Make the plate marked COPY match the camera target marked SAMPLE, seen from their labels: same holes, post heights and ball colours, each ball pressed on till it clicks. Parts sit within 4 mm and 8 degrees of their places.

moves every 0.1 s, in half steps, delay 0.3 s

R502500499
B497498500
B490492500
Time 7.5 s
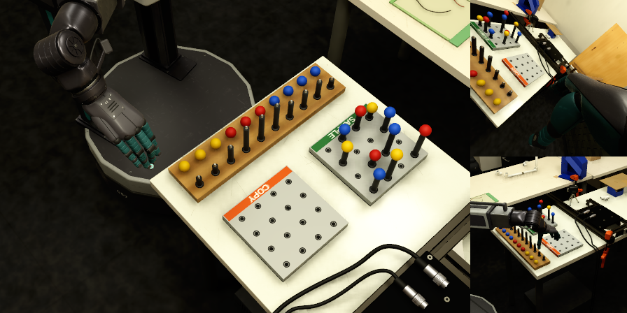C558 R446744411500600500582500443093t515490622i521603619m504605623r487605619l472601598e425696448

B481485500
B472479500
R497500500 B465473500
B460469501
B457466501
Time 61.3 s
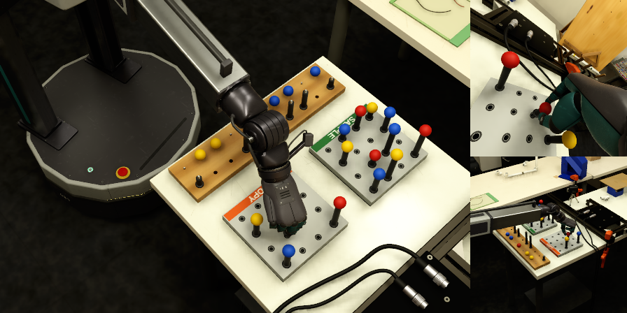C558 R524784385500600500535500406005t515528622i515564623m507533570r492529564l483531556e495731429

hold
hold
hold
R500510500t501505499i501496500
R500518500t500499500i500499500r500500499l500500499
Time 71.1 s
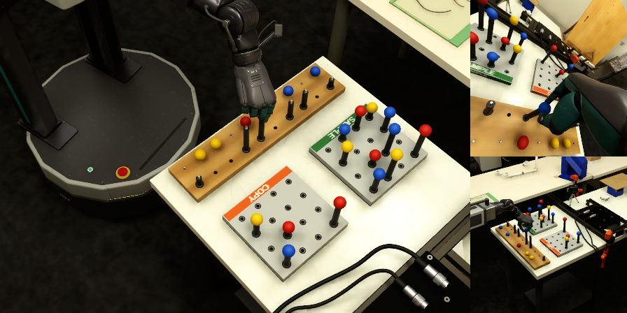C558 R511773449499600500535500406004t515529621i516563622m507533571r492529564l483531557e478721489

hold
hold
hold
R500492500t502525490i504473490
R502484496t502521493i503478493
R506472484t501517494i502481494
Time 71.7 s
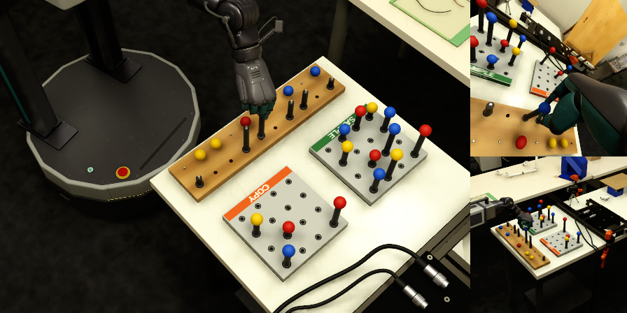C558 R511771449499600500535500406004t515529621i516563622m507533570r492529564l483531557e478718489

R513466466t502515495i502484495
R524472437t501513496i502486497
R533482412t501512497i502488497
R538492402t501511497i502488497
R537498400t501511497i502490498
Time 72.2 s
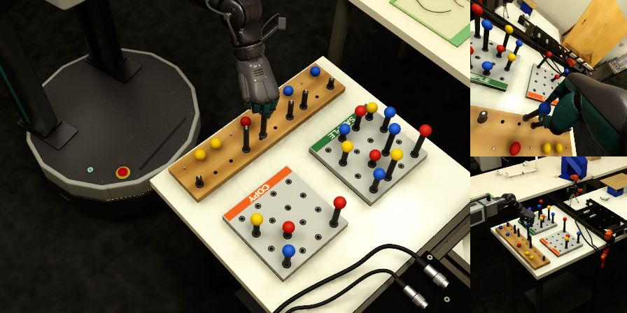C558 R512764445499600500535500406005t515528621i516563622m507533570r492529564l483531557e480714486

R539504399t501511497i501491498
R539508399499498498500i501492498
R538510402t501510497
R536510403
R534510410
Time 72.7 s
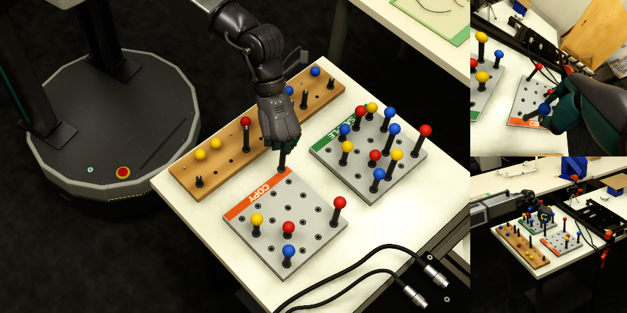C558 R523763419499600501535501407006t515526622i516562622m507533570r492529564l483531557e491712462

R530512422i501493498
R521514446
R512516469
R504512488
R500508497
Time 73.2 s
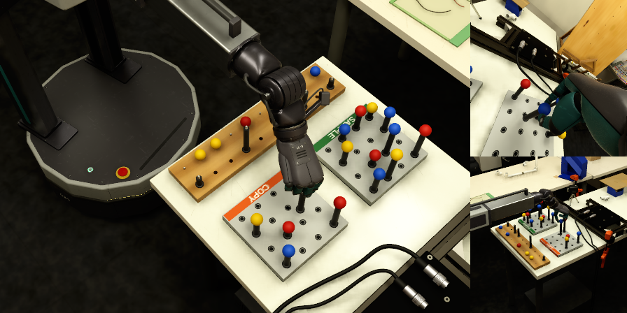C558 R532766395499600501536501407006t515526622i516562622m507533570r492529564l483531557e500714439

R500504500
R500504500
hold
hold
hold
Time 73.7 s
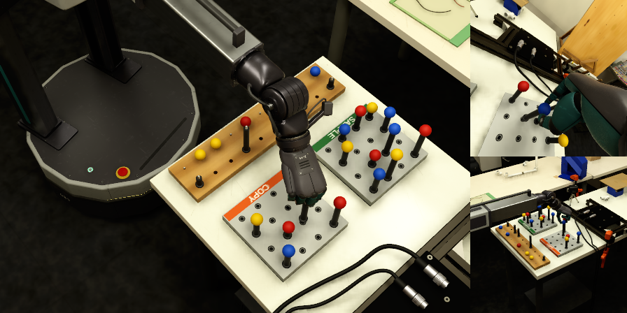C558 R532768393500600500536500407006t515526622i516562622m507533570r492529564l483531557e502717435

R502502499
R503506500
R501512502
R500514500
hold
R500504500
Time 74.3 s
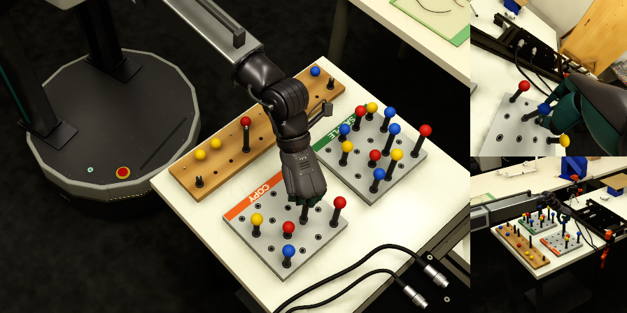C558 R533770393500600500536500407006t515526622i516562622m507533570r492529564l483531557e502717435

hold
hold
R502508499t501508498i501495499
R502516499t500503500i500498500r500500499
R502512499t500499500i500501500r500500501
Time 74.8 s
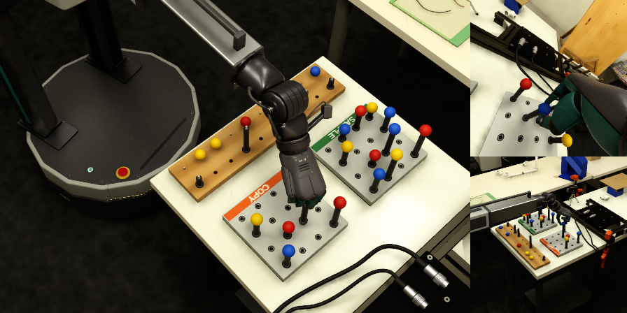C558 R533771393500600500536500407006t515526622i516562622m507533570r492529564l483531557e502719435

Rr499500500
R500500500t500499500i500501500r500500499
R500498500t500499500i500501500r500500499
R500488500t500497499i499503500
R500474503t500494500i499508501m500500504r500500503l500500503
R499458520t500493500i499511500m500501506r500499505l500500505
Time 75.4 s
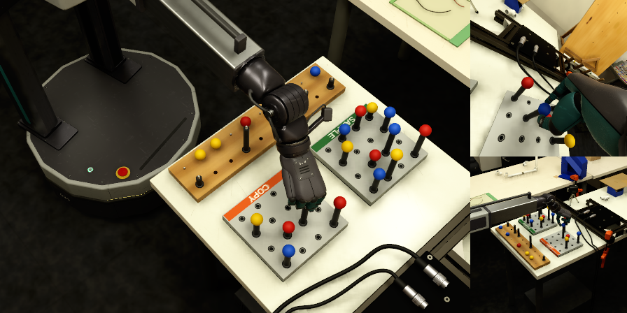C558 R533774393500600500536500407009t515524622i516564622m507533570r492529565l483531557e502721435

R499452540t501496500i500508500m499502511r499501509l500501510
R497462571t501499500m499501506l500501506
R497480596t500502500m499500507
R497496606m500501506r500501503l500501502
R497506606r500501503l500501502
